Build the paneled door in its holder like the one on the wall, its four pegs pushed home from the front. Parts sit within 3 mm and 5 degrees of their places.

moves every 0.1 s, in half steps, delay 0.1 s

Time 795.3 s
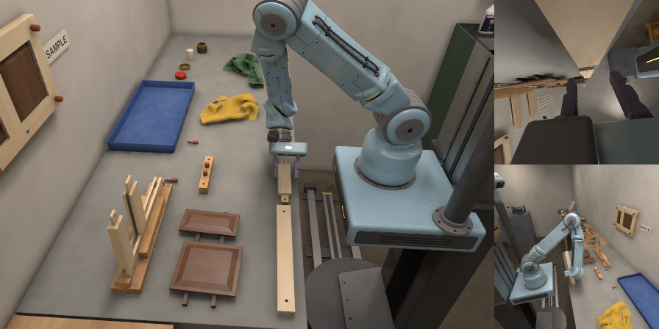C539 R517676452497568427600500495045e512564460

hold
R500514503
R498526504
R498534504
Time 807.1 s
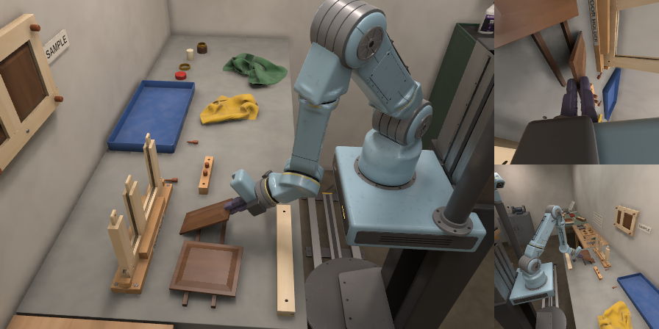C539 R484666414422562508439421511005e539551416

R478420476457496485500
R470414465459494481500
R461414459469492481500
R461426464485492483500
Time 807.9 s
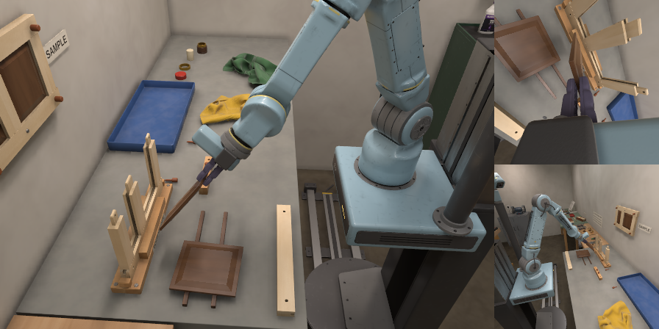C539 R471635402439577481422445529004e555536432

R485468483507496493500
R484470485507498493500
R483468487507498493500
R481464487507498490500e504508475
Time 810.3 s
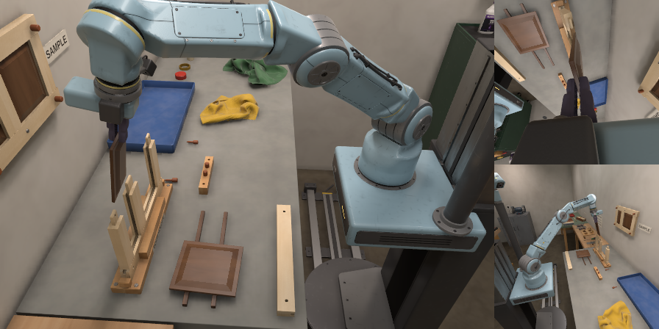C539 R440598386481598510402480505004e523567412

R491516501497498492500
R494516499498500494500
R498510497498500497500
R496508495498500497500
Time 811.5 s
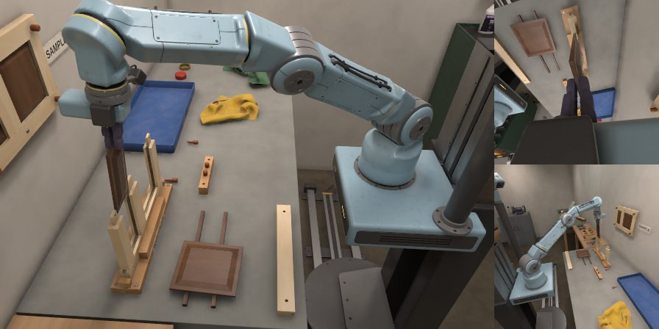C539 R437606389493600498400493505004e515574417

hold
R501500502
R502504503500498500500
R501506502
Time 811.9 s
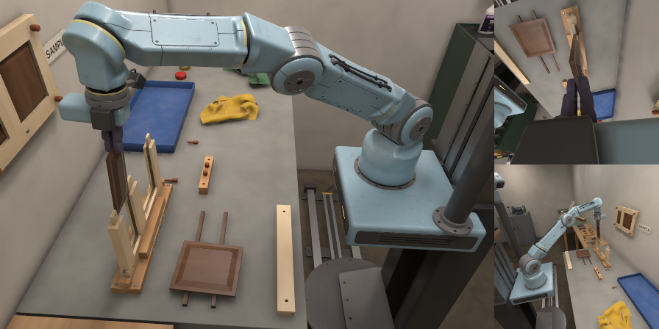C539 R437607389493600498400493505004e516573417

R500510500
R500512500
R502512499
hold
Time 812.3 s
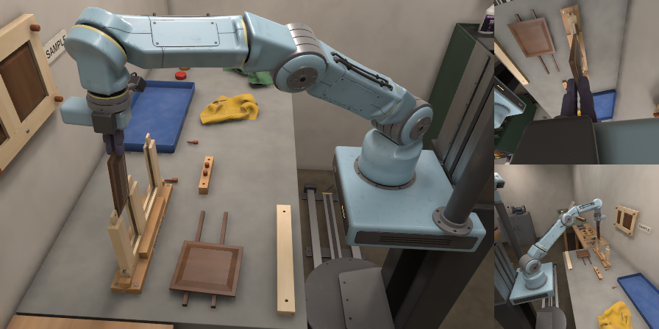C539 R437609389493600498400493504004e517572417

R500502500
hold
hold
R496502501500502497500
R493506500499502496500
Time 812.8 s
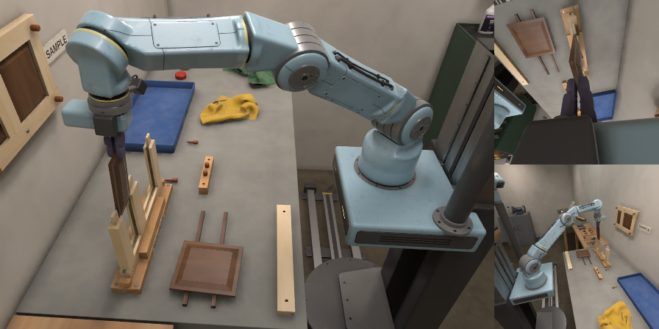C539 R437610389493600498400493504004e516573417

R493512500499500496500
R497512500499500496500
R497518500499500496500
R494530499499500496500
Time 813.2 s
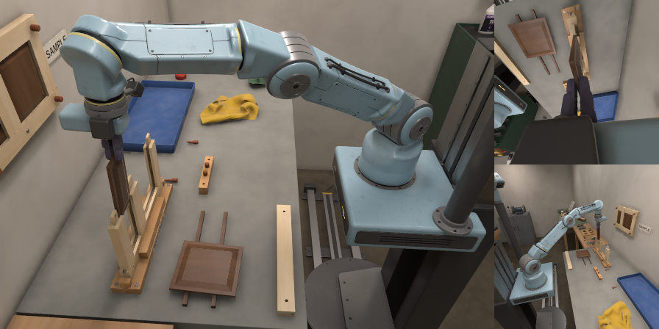C539 R436612389496600498400496505004e513578417

R493548500499500496500
R490564500500500493500
R493568500
R497564500
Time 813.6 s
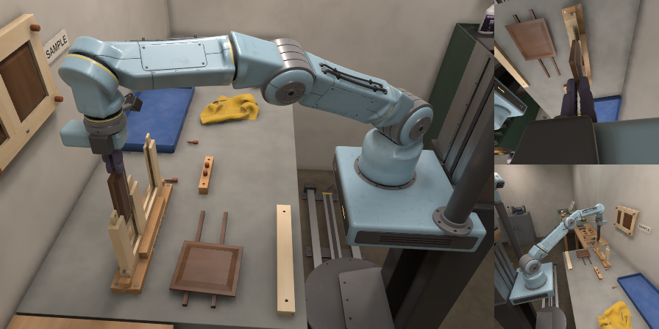C539 R434624389501600498400501505004e510582417

R503556500
R500556500
R499544498
R502528499
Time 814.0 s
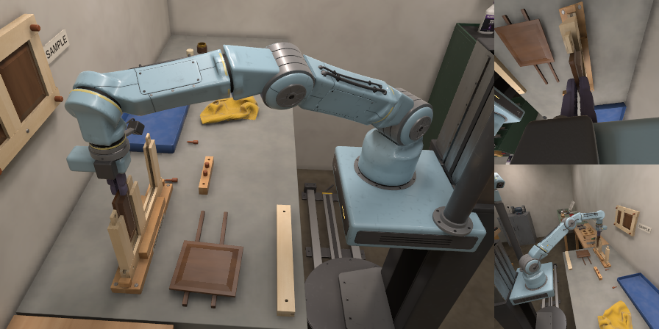C539 R434636389501600498400501505004e511581415

R500524500
R500524500
R500516500e501504492
hold
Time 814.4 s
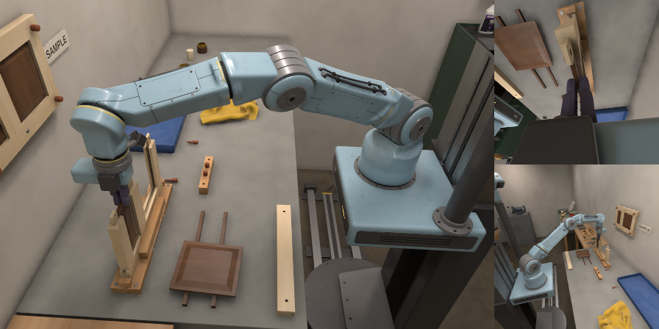C539 R434641389501600497400501505004e512582414

hold
hold
R500502500500500500514
R503500500
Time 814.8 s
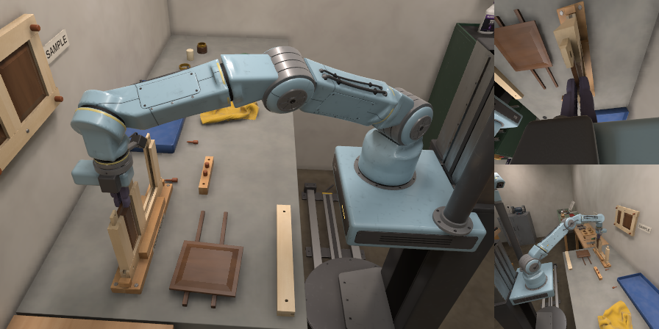C539 R434641389501600498400501505004e512582414

R503492500500500510500
R504480499498500521500
R515470497492500526500
R526468496482500526500
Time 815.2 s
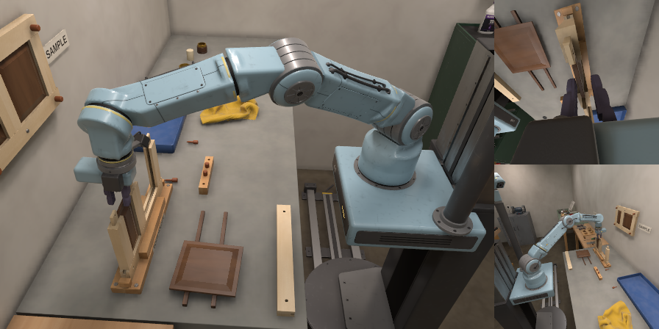C539 R435639389491599496401491505020e519572413

R540480493472502526500
R549498489466504522500
R554514486467506519506e549434536
R559530487472506520500e546450526
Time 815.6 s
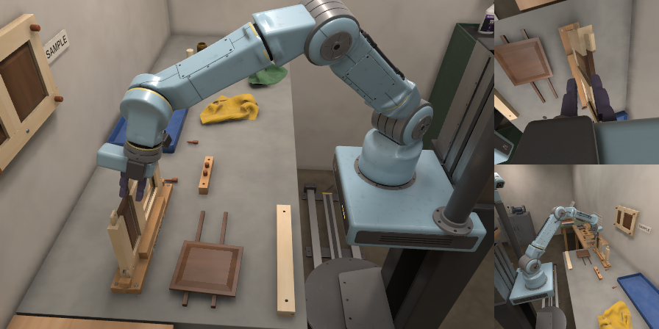C539 R444636387473593476404476512020e531554420

R565544487481508521500e536462523
R569556487492510523500
R575560488505512524500
R581564488516512525500
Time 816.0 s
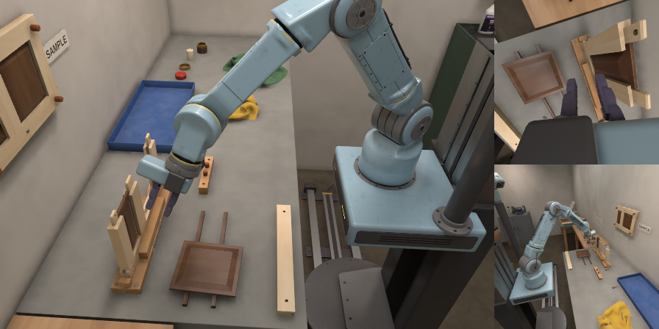C539 R458646384457585469410462522026e538548423

R581564488523512525500
R580566491529510526500e544518414
R579564490532508527500e550530399
R579562492533508525500e555542391
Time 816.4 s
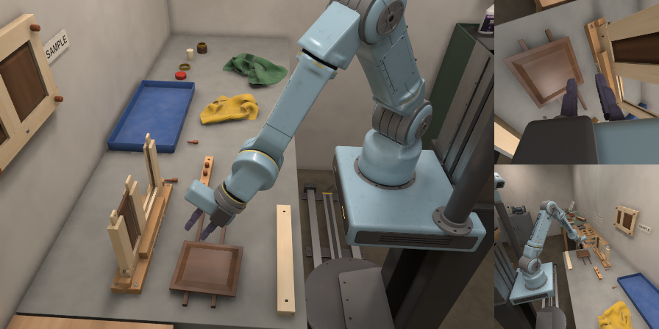C539 R476660382439579488421442520026e547551407

R575558490530506525500e559550393
R566554492525506524500e562558398
R554546493517504520500e557558412
R533538494512502516500e537550436
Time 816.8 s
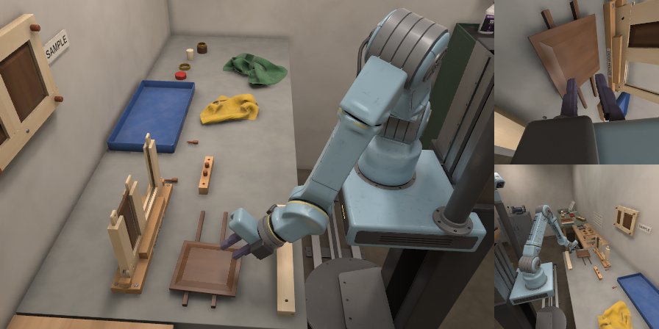C539 R492672381426567506434426510026e560562386

R509530499505502511500
R497522500502500506500
R497508500501500502500
hold
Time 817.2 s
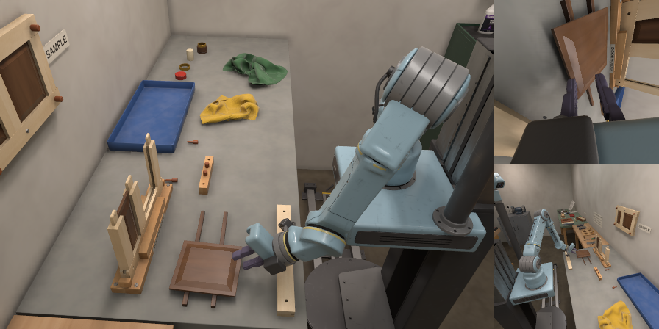C539 R494678380422561509439421507026e561568380

hold
R497504500
R497516500
R497530500
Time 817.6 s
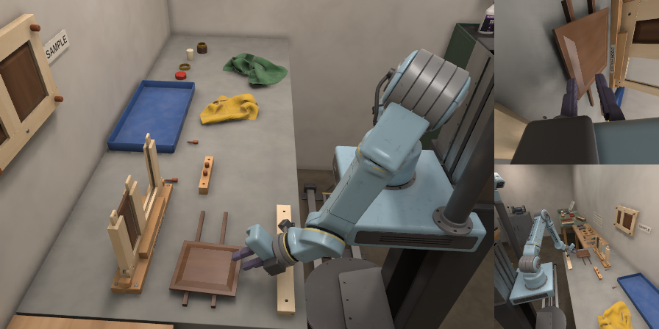C539 R494678380422562509439421507026e560570380

R497532500
R497528502
R491516501
R488508501
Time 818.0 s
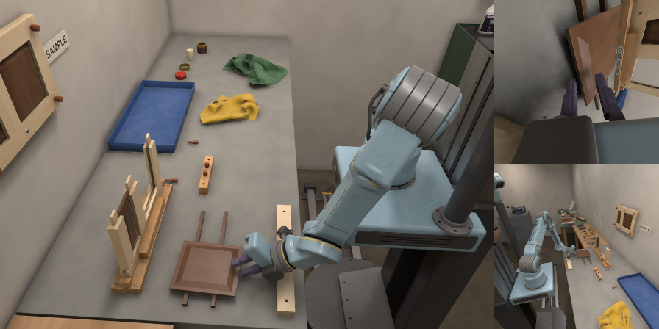C539 R493685380422562509439421507026e558575377

R486504501
R484502502
R487498502
R491492501501500502500
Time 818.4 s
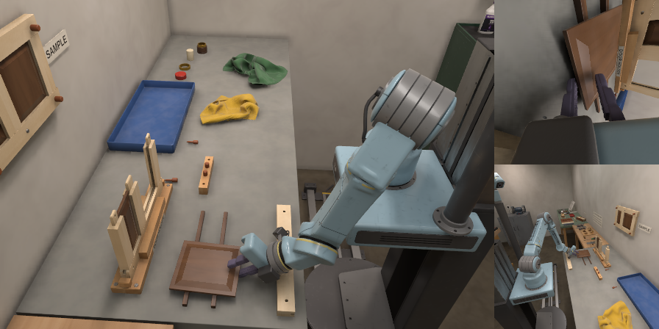C539 R491685381422562509439421507026e556575378

R496486501
R499484498500500500500
R500490500
hold
